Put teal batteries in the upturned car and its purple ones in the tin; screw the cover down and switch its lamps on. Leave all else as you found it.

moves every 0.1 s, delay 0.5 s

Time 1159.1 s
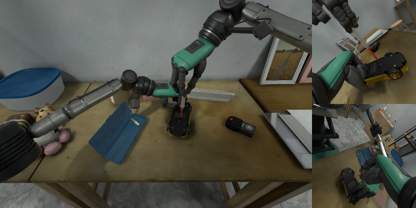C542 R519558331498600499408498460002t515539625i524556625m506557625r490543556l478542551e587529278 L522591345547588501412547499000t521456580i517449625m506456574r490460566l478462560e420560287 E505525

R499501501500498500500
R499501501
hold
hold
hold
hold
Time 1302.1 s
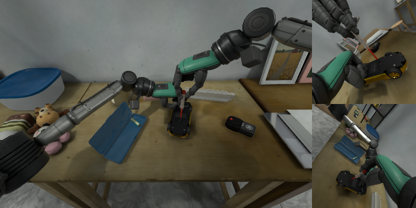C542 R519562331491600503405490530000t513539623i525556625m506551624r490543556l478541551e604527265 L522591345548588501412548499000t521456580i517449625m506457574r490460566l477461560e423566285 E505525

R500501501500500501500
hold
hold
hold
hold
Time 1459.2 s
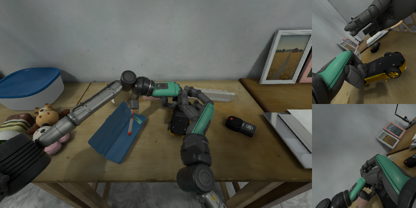C542 R519561330459492591589476538000t519550620i522559627m504551622r489543556l478542551e565605217 L522591345548587502413548500000t521456581i517451625m506457574r490460566l477461560e423568284 E505525

R500500500 L494480503
L492477503i499500500
L485474503i500501500
L477468502
L468463502
L464462501e477483498
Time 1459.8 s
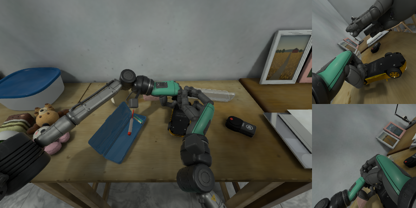C542 R519561330459492591589476538000t519550620i522559627m504551622r489543556l478542551e565605217 L521589345548588502412548500000t521456581i517451625m506457574r490460566l477461560e423567284 E505525

L461461501e477482497
L460462500e479483497
L458466501e481485495
L454473501e481487493
L450478501e480489491
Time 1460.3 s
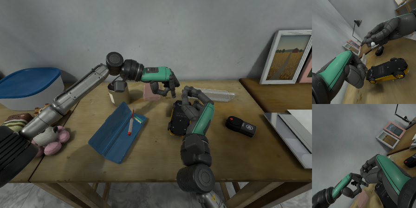C542 R519561330459492591589476538000t519550620i522559627m504551622r489543556l478542551e565605217 L512575347548588502412548500000t521456581i517452625m506457574r490460566l477461560e417562285 E505525

L448483501e481491490
L448485501e483491491
L448485502e485490492
L447485501e486490493
L447485501500501500500e489489494
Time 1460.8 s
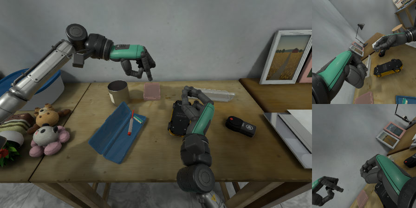C542 R519561330459492591589476538000t519550620i522559627m504551622r489543556l478542551e565605217 L491557348548588502412548500000t521456581i517452625m506457574r490460566l477461560e406554283 E505525

L447484501e491487495
L448485501
L462490501
L483495501
hold
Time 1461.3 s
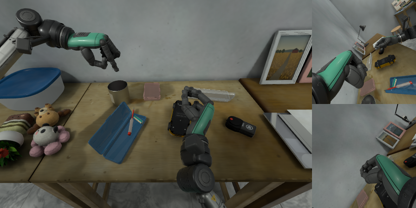C542 R519561330459492591589476539000t519550620i522559627m504551622r489543556l478542551e565605217 L464549349548588502412548499000t521456581i517452625m506457574r490460566l477461560e397549278 E505525

L501500500
hold
R499498499500499496500
R497496499500495485500
R495493499500492474500 L501500500
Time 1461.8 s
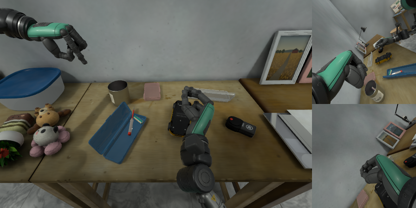C542 R519561330459492591589476538000t519550620i522559627m504551622r489543556l478542551e565605217 L444543350549587502413549500000t521456581i517452625m506457574r490460566l477461560e394544277 E505525

R495491499500491469500e541487514
R494490498499490467500e544482519
R493490498499490467500e546477523
R492490498500490467500e545472526
R493491498500490468500e544466529
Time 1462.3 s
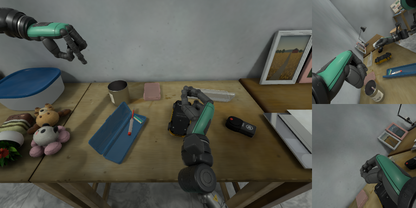C542 R518560330456496590586469541000t519550620i522559627m504551622r489543556l478542551e568604218 L444543350548588501412548500000t521456581i517452625m506457574r490460566l477461560e394544277 E505525

R493491499499490468500e541461531
R491492499499489468500e537456531
R490492498499489468500e531453531
R489494498499488468500
R486496499498485469500
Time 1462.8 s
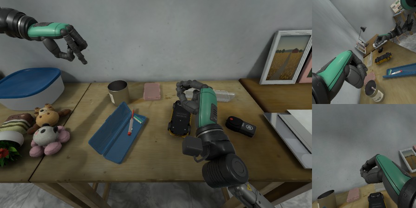C542 R514557329447525581549431553000t519550620i522559627m504551622r489543556l478542551e589595227 L444543350548588501412548500000t521456581i517452625m506457574r490460566l477461560e394544277 E505525

R481501500497482472500
R476507501495478476500
R470514502492474481500
R466518503490472485500
R466519503489473489500
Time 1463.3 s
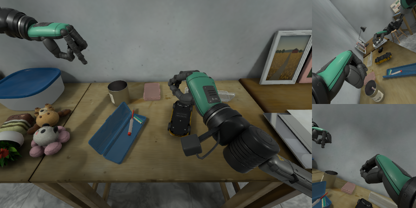C542 R510554329456554571495419559000t519550620i522559627m504551622r489543556l478542551e606574242 L444543350548588501412548500000t521456581i517452625m506457574r490460566l477461560e394544277 E505525

R468518503490475490500
R471517504491477490500e477466531
R471517505491477490500e469485530
R472516504491479492500e466501526
R481508500495486496500
